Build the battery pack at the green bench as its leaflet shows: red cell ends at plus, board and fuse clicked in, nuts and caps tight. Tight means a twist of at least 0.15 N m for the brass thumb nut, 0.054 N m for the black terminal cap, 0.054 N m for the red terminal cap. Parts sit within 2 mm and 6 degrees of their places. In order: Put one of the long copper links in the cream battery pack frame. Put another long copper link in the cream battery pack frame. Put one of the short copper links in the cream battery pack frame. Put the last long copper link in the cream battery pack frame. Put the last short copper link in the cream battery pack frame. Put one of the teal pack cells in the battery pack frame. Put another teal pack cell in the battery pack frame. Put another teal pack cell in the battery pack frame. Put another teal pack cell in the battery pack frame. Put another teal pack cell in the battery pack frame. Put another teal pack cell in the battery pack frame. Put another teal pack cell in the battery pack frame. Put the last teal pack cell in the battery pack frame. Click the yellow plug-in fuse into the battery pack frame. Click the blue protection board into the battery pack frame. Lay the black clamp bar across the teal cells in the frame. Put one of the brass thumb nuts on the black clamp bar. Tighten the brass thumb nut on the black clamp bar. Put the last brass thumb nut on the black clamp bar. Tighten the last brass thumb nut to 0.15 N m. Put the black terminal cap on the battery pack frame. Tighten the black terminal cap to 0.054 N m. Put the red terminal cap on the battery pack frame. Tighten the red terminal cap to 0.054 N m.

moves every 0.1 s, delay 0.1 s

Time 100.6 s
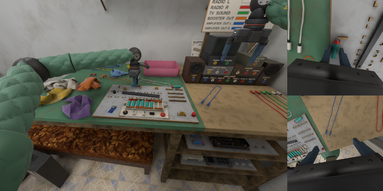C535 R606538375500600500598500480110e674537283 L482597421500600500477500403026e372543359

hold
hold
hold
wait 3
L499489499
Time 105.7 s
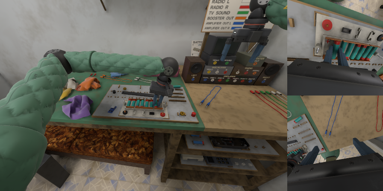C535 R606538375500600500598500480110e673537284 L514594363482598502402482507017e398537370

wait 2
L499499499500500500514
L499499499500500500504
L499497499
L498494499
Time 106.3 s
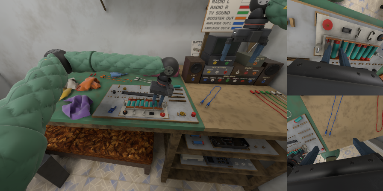C535 R606538375500600500598500480110e673537284 L514594363482598502402482507021e398537370

L498486500500500500505
L500476500
L508474509501491499500
L522479524504477497500e519490504
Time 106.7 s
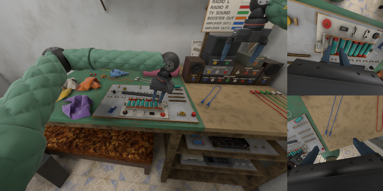C535 R606538375500600500598500480110e674537284 L515586365482598501402482502026e399533369

L532488537505465496500e526492506
L537494544506459495500
L539498546506457495500
L540499547505456495500e538503508
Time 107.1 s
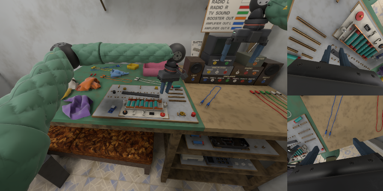C535 R606538375500600500598500480110e673537284 L530583382488599500415490448026e411530372

L540499547505456494500e540502507
L540499547504456494500e541503506
L539499546503457495500
L539498546503457495500
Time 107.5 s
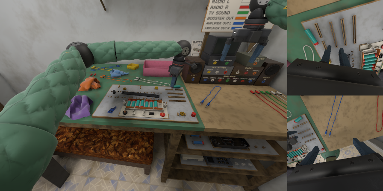C535 R605538375500600500598500480110e673536284 L547584402495600499462497408026e427530374

L536503542503460495500
L527510532502470496500e534510502
L516515520501481497500
L506515508501491499500
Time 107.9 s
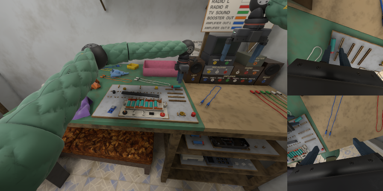C535 R605538375500600500598500480110e673536283 L559587416500600500506500400026e439532375

L500512501
L499506499
hold
hold
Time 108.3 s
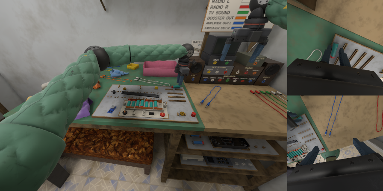C535 R605538375500600500598500480110e673536284 L559591417500600500508500400026e439534375

hold
hold
L499505499
L500511499
L500513499
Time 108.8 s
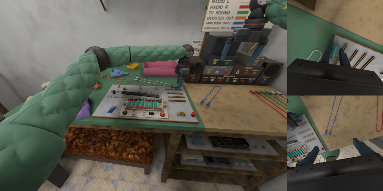C535 R605538375500600500598500480110e673536284 L560594417500600500508500400026e440536375

L499509500500501499500
L499504499
L499500499500500500500
hold
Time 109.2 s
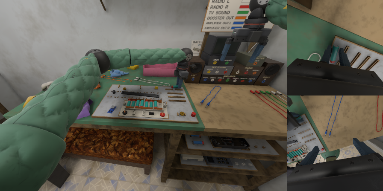C535 R605538375500600500598500480110e673536283 L560597417500600500507500400026e439538375

hold
L499499499500500500474
hold
hold
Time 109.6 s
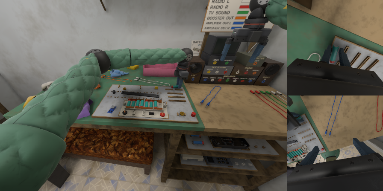C535 R605538375500600500598500480110e673536283 L560597417500600500508500400018e440538376

hold
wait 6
L499489499
L498479498e506493499
L496466495500497500500e502485497
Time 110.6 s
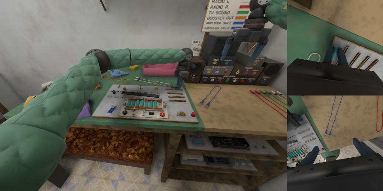C535 R605538375500600500598500480110e673536283 L560594416500600500508500400017e439535375

L491459489501492501500e499482497
L478467474502479502500e485482497
L466483460503467503500e471484496
L458494452504460504500e466486495
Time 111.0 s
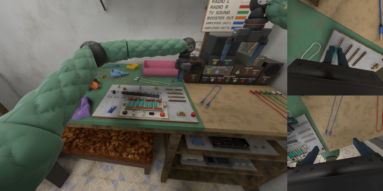C535 R605538375500600500598500480110e673537284 L554582409498600502529503404017e430526373

L458497450504458504500e468486494
L458498449504458504500e469485493
L459499449505459503500e471485492
L459499450506459503500e473485491
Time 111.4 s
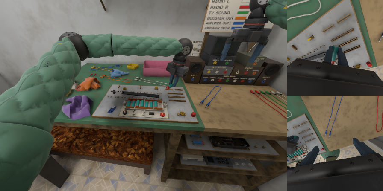C535 R605538375500600500598500480110e673536284 L539581391491599506573510432017e419519370

L459500451507459502500e475486490
L466507459506466502500e481492493
L475514470505476501500
L487516484502487501500
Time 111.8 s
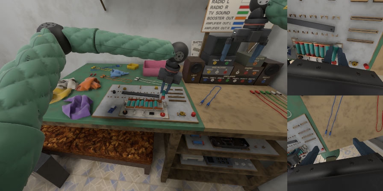C535 R605538375500600500598500480110e673537284 L524582372484598509597517482017e407512366

L495515494
L499509498500499500500
L499503499
hold
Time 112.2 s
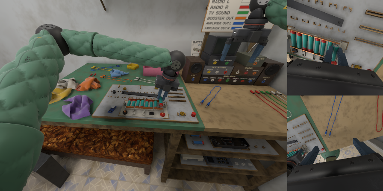C535 R606538375500600500598500480110e673537284 L520588367482598509598518494017e405514366

hold
hold
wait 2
L499500499
L499501500500501500500
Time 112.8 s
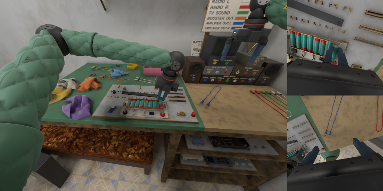C535 R606538375500600500598500480110e673537284 L520588367482598509598518494017e405514366

L499502500
L499502499
L499502498
L499501497
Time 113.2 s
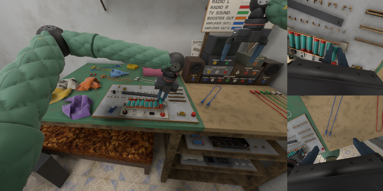C535 R606538375500600500598500480110e673537284 L520590367482598509598518493017e405515366

L499503498497500500500
L499506499494500500500
L499509500494500500500
L499509500496500500500
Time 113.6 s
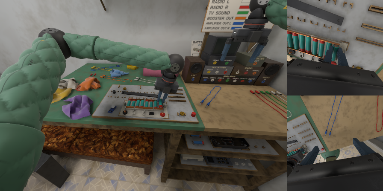C535 R606538375500600500598500480110e673536284 L520592367482598504598518492017e405517367

L499506500
hold
hold
L499498499
